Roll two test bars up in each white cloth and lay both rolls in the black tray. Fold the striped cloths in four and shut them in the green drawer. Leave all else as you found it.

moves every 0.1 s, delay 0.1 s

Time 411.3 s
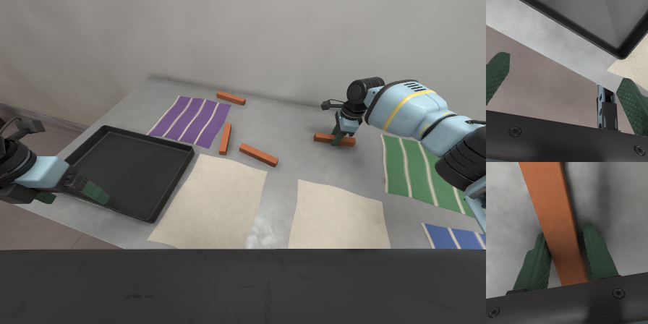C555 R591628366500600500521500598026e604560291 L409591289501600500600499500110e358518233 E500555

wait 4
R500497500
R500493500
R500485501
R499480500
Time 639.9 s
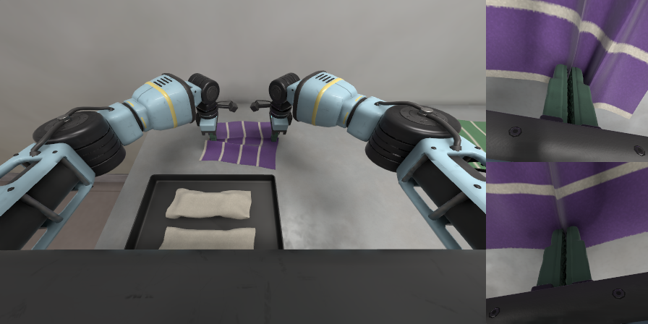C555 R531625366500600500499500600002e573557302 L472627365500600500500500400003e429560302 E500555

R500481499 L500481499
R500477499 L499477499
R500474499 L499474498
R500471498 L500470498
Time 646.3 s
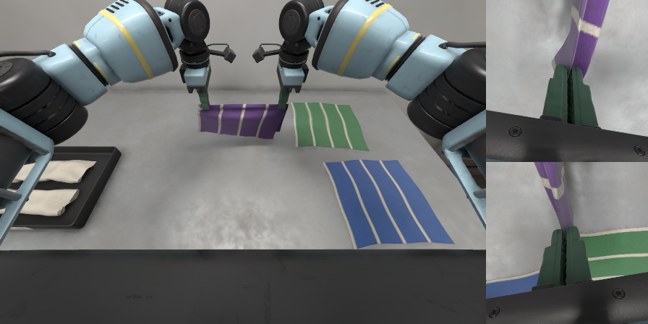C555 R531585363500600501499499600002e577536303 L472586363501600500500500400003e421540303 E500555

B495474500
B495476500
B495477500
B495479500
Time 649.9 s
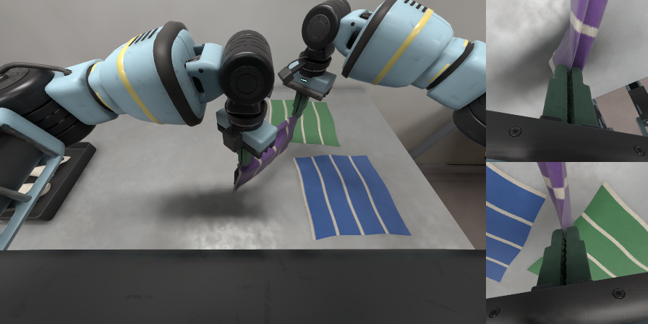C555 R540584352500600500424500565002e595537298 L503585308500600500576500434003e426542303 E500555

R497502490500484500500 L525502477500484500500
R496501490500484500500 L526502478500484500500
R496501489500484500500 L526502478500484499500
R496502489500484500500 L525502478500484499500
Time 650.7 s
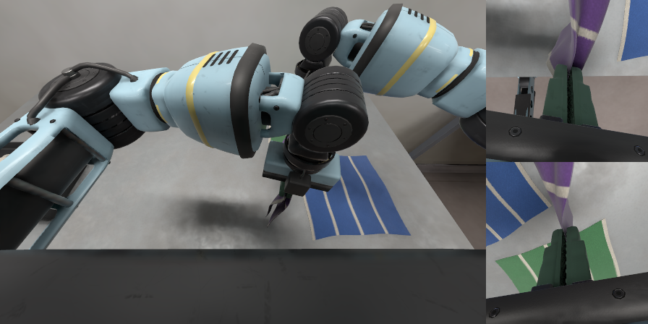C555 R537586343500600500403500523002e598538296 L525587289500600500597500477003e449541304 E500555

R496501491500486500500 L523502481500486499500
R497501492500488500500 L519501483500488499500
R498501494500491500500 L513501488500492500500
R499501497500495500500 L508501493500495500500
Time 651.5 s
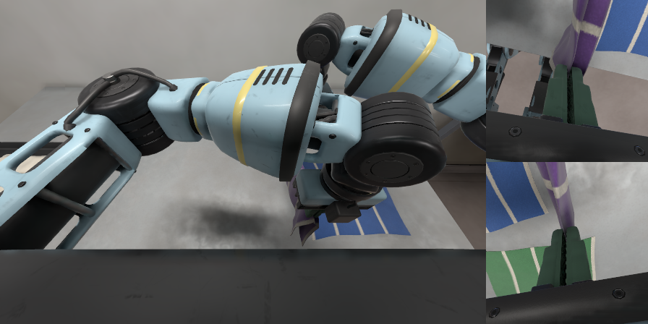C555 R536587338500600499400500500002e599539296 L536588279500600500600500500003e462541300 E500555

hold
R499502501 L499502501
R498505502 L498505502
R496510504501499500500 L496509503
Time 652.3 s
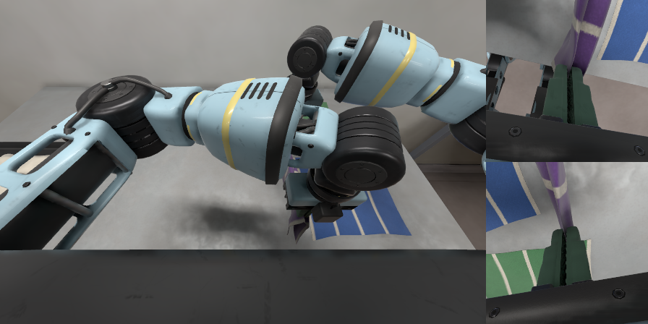C555 R532593340501600500400501499002e596540297 L532594281501600501600499500003e459544301 E500555

R483515502500500497500 L483515500499499497500e478507504
R481514501500500497500 L482514500500500497500
R481514500501500497500 L481513500500500497500
R482514500501500497500 L481514499500500497500
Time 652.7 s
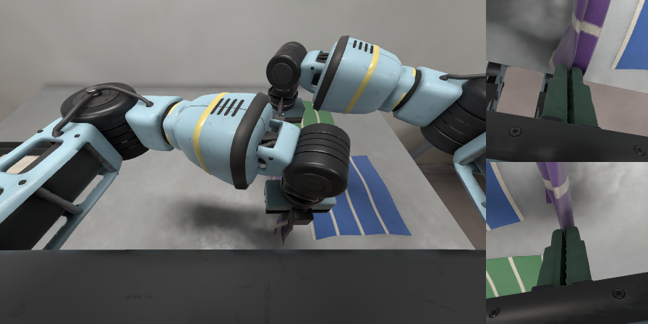C555 R524599341505600500400505499002e589543300 L525600282505600500600495501003e450548303 E500555

R482514500500500497500 L482514499500500497500
R482514500500499497500 L483514499499500497500
R483514500501499496500 L482515500499500496500
R483515501501500496500 L483515500500500496500
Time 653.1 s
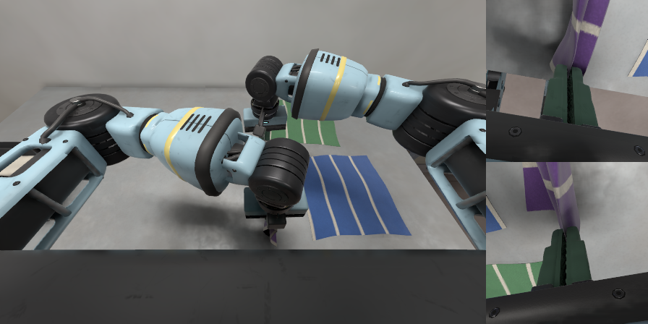C555 R516605340510600500400510499002e580546302 L517606282510600500600490501003e439553303 E500555

R483515500500500496500 L483515499500500496500
R483515500500500496500 L483515499500500496500
R483515500501500496500 L483515499500500496500
R483515500501500496500e475504500 L483515500499500496500
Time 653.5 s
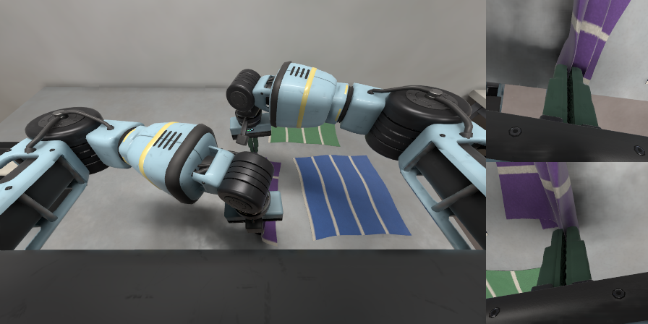C555 R509612340516599500401516499002e569549303 L509613282516599501599484501003e428558302 E500555

R483515500501500496500e475504499 L483516500499500496500
R483515501500500497500e474506498 L483515499500500497500
R483515500500500497500 L482514499500500497500
R482513500501500497500 L482514500500500497500
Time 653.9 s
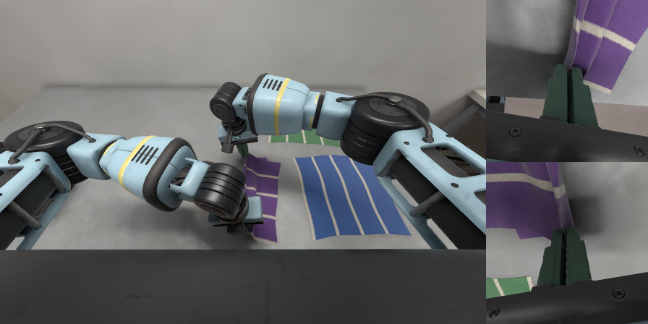C555 R502619340521598500402521499002e558552303 L502620282521598501598479501003e416563299 E500555

R482513500501499497500 L482514499500500497500
R483511501501499498500 L484511500500500498500
R486509501501500498500 L486509499499500498500
R490506501 L490506500
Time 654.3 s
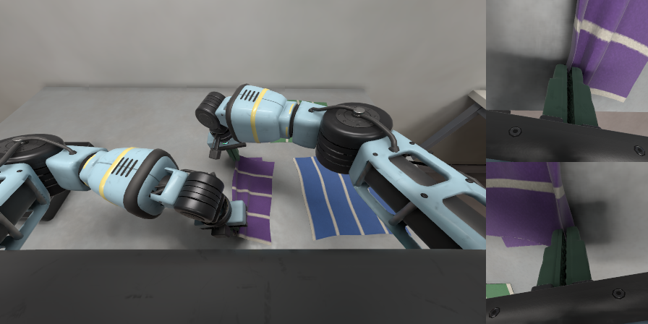C555 R494624340525597501403525499002e546556301 L495625282525597500597475500003e406566294 E500555

R494504500 L493504499
R497502500 L497502499500500500500
hold
hold
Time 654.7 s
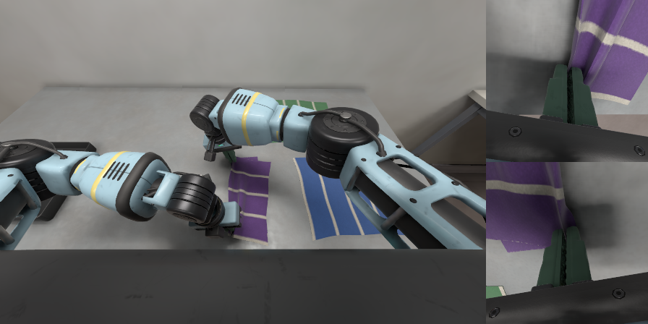C555 R492626340526597501403526499002e541557300 L492627282526597500597474501003e401567292 E500555

R500500501500500500518 L500500500500500500517
Le501496502
R500500500
hold
hold
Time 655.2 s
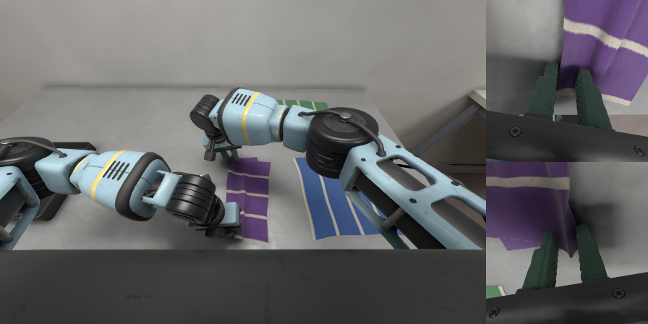C555 R492626340526597501403526499020e541557300 L492627282526597500597474501020e402566292 E500555

hold
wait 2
R498499500 L498499500
R495499500 L495499500
R491498500 L491498500
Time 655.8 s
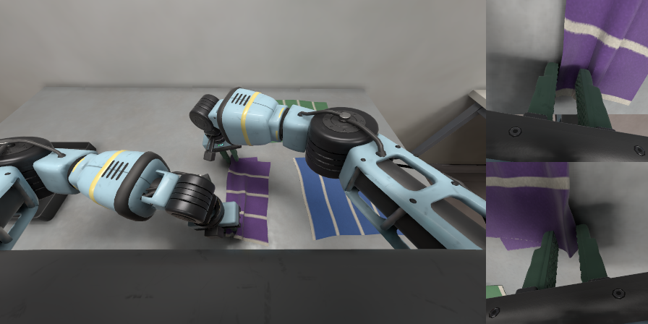C555 R491625341526597501403526499020e541557300 L491627282526597500597474501020e401566292 E500555

R487497500499500500500 L487497500
R485495500 L485494500500500501500
R485492499500500501500 L486491500499501502500
R487486500500500504500 L487487500499501504500
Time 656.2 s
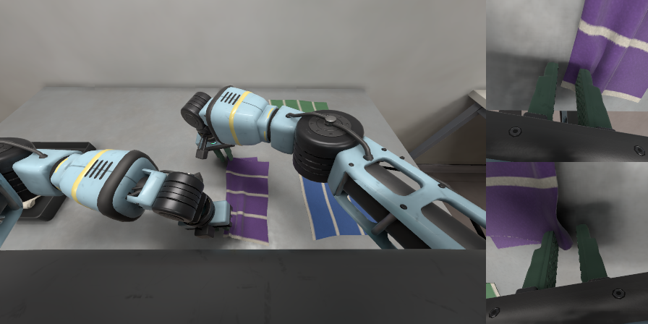C555 R486624340526597500403526499020e535557298 L486624282525597500597475501020e396564290 E500555

R490481500500500506500 L489482500500500506500
R496478500500500508500 L496478500500500508500
R503477500500500510500e530487512 L503477500500500510500
R511478501499500511500e539488512 L510478501500500512500
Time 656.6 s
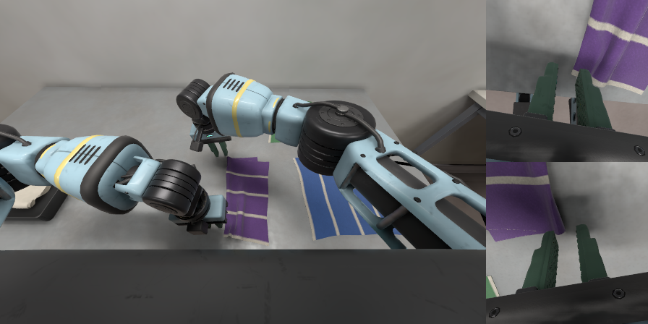C555 R482615340516599500401516499020e537553299 L483616282516599500599484500020e397558292 E500555

R515480500499500511500 L515480501500500512500
R512485500500501509500 L513485500500500509500
R508490500500500506500 L508490499500500505500
L502495499500500502500
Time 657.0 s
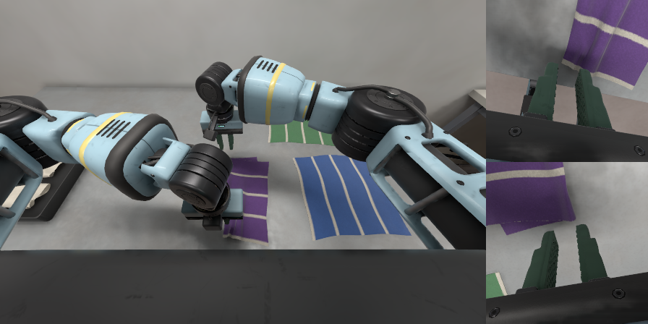C555 R487607340501600500400501500020e553549303 L488608282501600500600499500020e411551299 E500555

R500499500 L500499500
hold
hold
R504501501500500500497 L505502505
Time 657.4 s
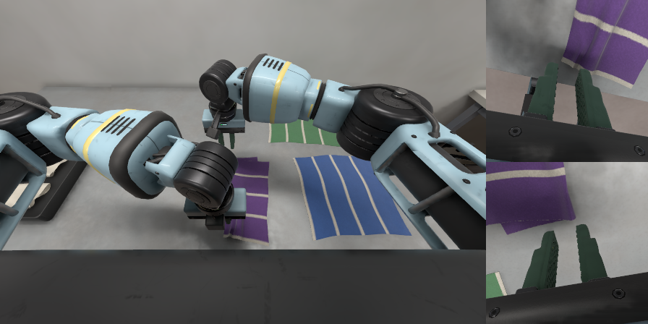C555 R488607340500600500400500499020e556549303 L488608282500600500600500500020e413550300 E500555

R508503502500500500494 L511503510501500500494e511497503
R513506504 L520505518503500500500
R518508506500501500495 L527506525504500500496
R522509507 L531507529504500500500
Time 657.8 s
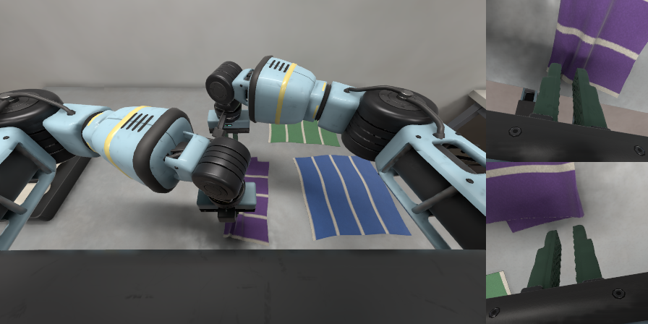C555 R492608342500600500400500499009e558550303 L495609288500600503600500500010e418549302 E500555

R523509507 L533507531505500500500
R522509507 L533508531505500500500
R521509507500500500491 L533509530505500500490
R520511506 L531510531504500499500e529501501
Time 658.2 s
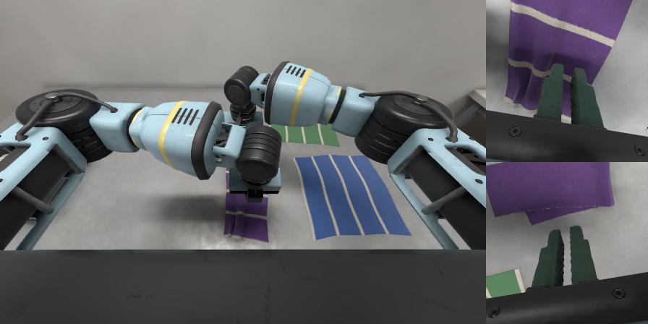C555 R502612345500600500400500500002e566552303 L509613301499600509600501500003e431551304 E500555

R518513505 L527513531504500499500
R514517503e509505498 L520517531
R510519500e506505499 L514521529
R506515499 L508518523
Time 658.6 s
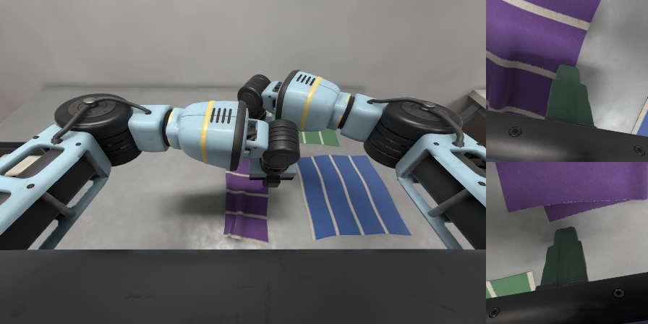C555 R509619347500600500400500500000e571555303 L519619314499599513600500500000e442553303 E500555

R503511499 L504512514
R501504500 L502505507
hold
hold
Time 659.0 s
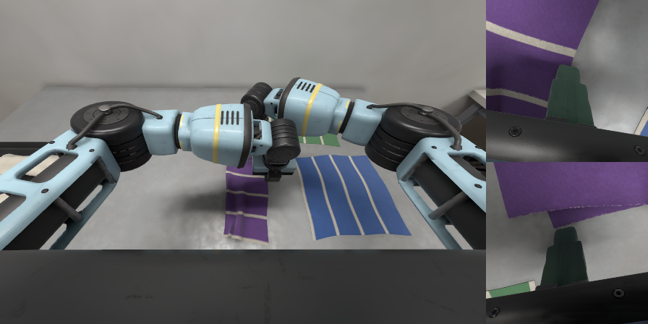C555 R510623346500600500400500500000e572557302 L521624320500599513600500500000e446556303 E500555

hold
R500502500 L499502500
R500505500 L499504500
R500509499 L500508499
R501510499 L500509499
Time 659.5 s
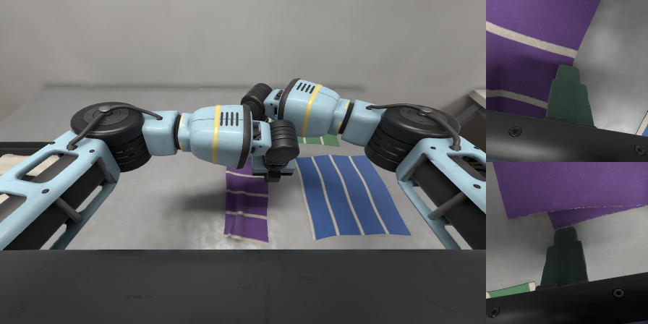C555 R510624346500600500400500500000e572557302 L521625320500599514600500500000e445556303 E500555

R501508499 L500508500501499500500
R501506499 L499505500
L499503500500500500500
hold
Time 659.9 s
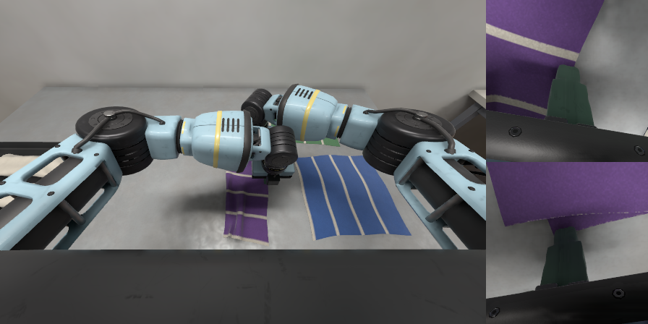C555 R510627346500600500400500500000e572559302 L521628319500599514600500501000e446558302 E500555

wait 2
R500501500
R500502500 L500501500
L500502500
R500502500
L500502500
hold
L499502501
L498502502500499500500
L496502503500498500500
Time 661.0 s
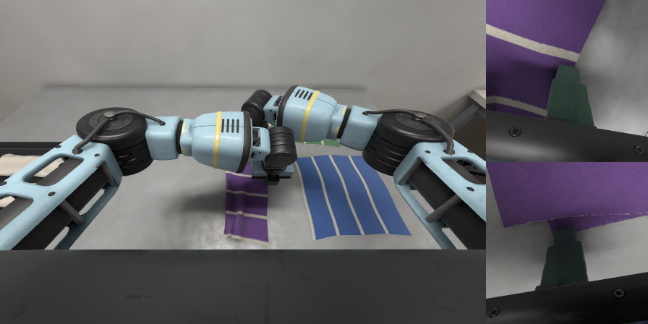C555 R510627346500600500400500500000e572559302 L520628320500599514600500501000e446558302 E500555

L495501504500497500500
L495501503500497500500
L496502503500498500500
L496501503500498500500
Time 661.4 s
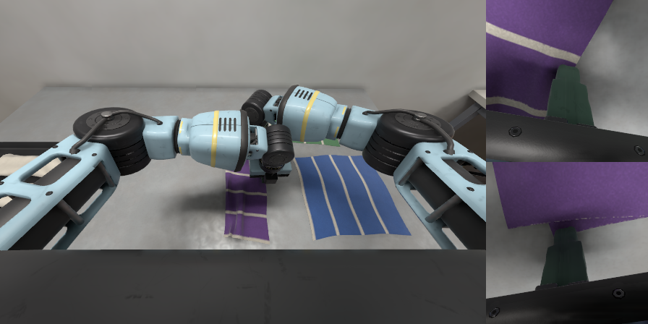C555 R510627346500600500400500500000e572559302 L519628321499599514600500505000e444559302 E500555

L495501504500497500500
L495502504
L495501503500498500500
L495501503500498500500
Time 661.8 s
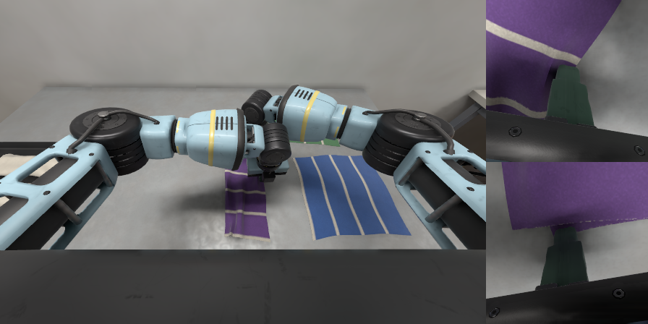C555 R510627346500600500400500500000e572559302 L517628322499599514600500508000e443559302 E500555

L496502503500498500500
L497501502500498500500
hold
hold
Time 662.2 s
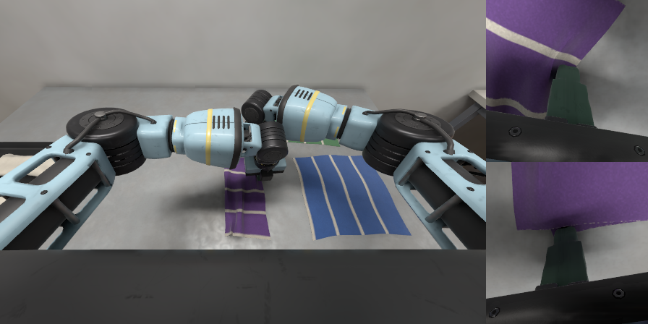C555 R510627346500600500400500500000e572559302 L515628323499599514599500511000e441559303 E500555

hold
R500500500 L500498501
R500497500 L500495499
R502494499 L500490493
R504492497 L499486484498501500500
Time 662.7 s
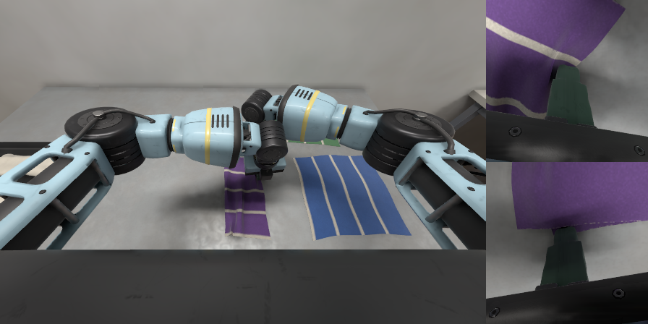C555 R510627346500600500400500500000e572559302 L515627323498599514599500511000e441558302 E500555

R507494494 L498485472497503500500
R508498493 L498487463496504500500
R510499493 L498488459495504500500e496495501
R510499492 L498488458495503500500e497495501
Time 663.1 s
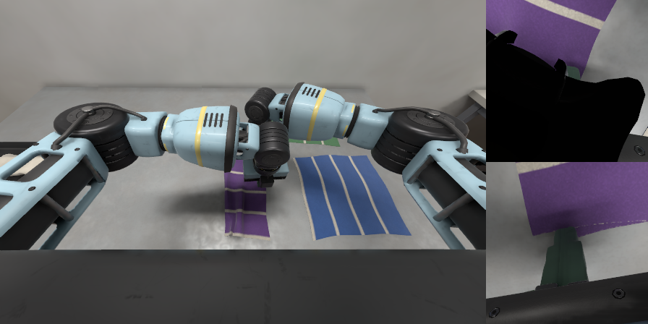C555 R513625344500600500400500500000e577558301 L514621312499599510600500508000e438556303 E500555

R511499492499500500500 L497488458495503500500e499497500
R510499492 L498488459495504500500
R508500494 L498490467496503500500
R505501496 L499494477497502500500
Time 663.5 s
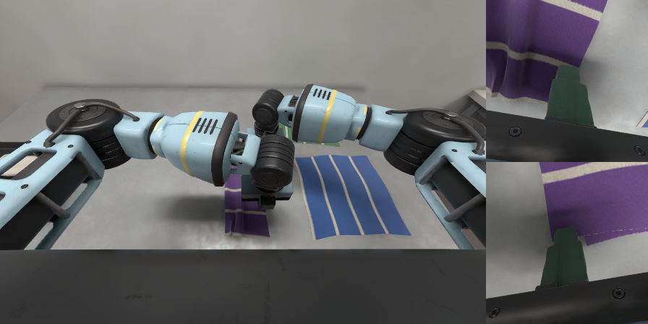C555 R518624340500600500400500500000e583558300 L514616294500600503600500502000e437555303 E500555

R503500498 L500497488498501500500
L500499496
hold
hold
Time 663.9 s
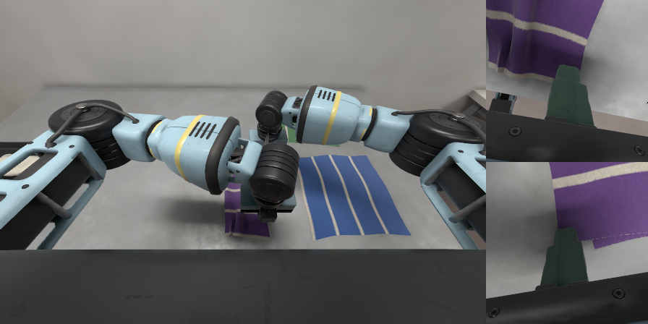C555 R519624339500600500400500500000e584558300 L513614287500600501600500500000e438555303 E500555

R504496501500499500510 L506499499500500500510
R509491502500499500529 L513498497500500500529
R518483503 L524496494
R524478503500500500535 L533494492499500500530
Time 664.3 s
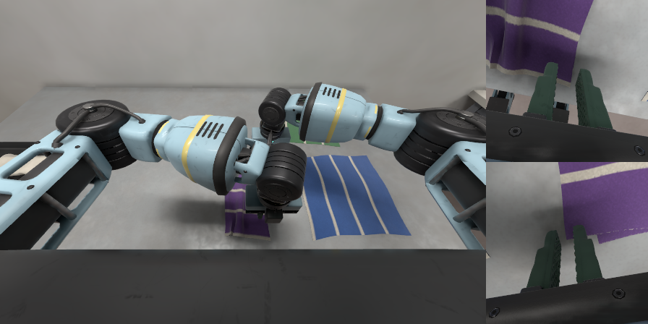C555 R522622340500600499400500499022e586557299 L517613286500600500600500501028e441555303 E500555

R527475504 L537493491
R526476504500500500515 L536494491500500500515e535494495
R519481503 L527495493
R512489501 L517496496
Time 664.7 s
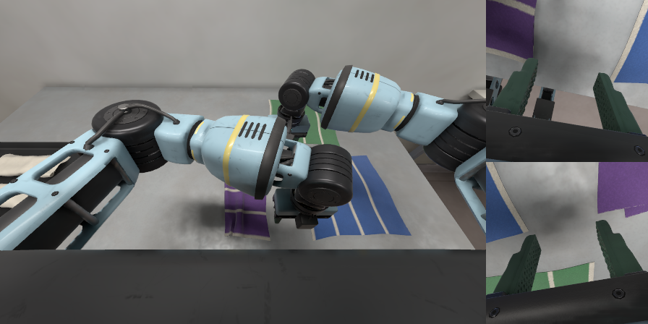C555 R533611341500600500400500499058e595551297 L532610282500600499600500500058e456554301 E500555

R505494501 L508498498
hold
hold
hold
B500499500
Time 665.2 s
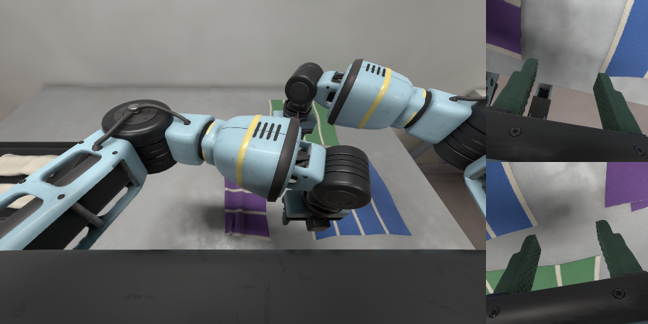C555 R535609341500600500400500499058e598550296 L535610281500600500600500500058e461553300 E500555

B500495500
B500489500
B500483501
B501478501
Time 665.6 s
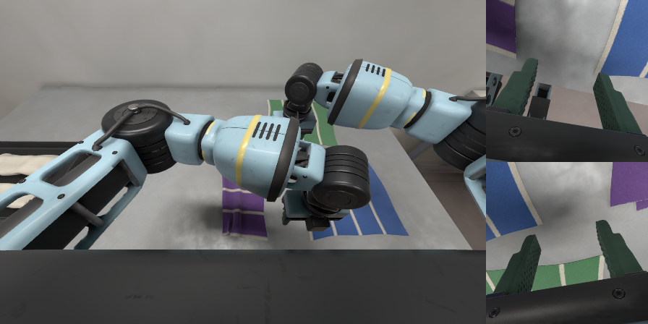C555 R535609341500600500400500499058e597550296 L536610281500600500600500500058e460553300 E500555

B501474501
B501470500
B501468501
L501500500 B501466501
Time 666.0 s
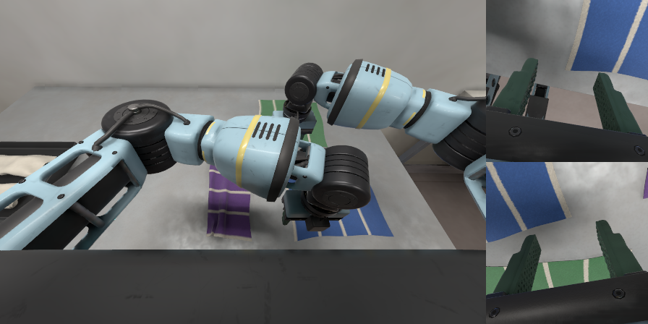C555 R535609341500600500400500499058e596550296 L536610281500600500600500500058e459553300 E500555

B500464501
B500464501
B501465501
B501467501
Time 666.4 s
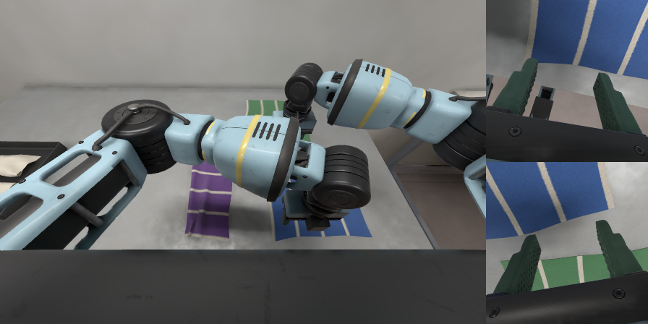C555 R535609341500600500400500499058e595550296 L535610281500600500600500500058e458553300 E500555

B501470501
B501474500
B500478500
B500483501
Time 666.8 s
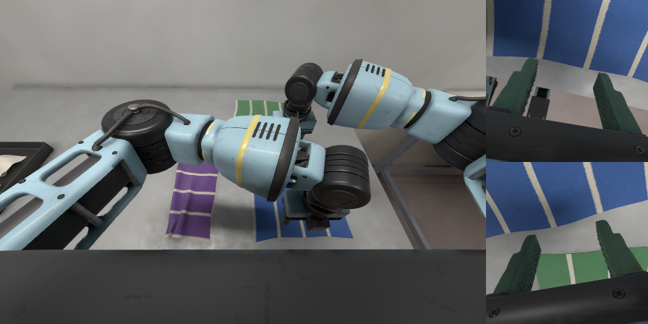C555 R535609341500600500400500499058e596550296 L535610281500600500600500500058e459553300 E500555

B500488501
B500494500
hold
R499500500
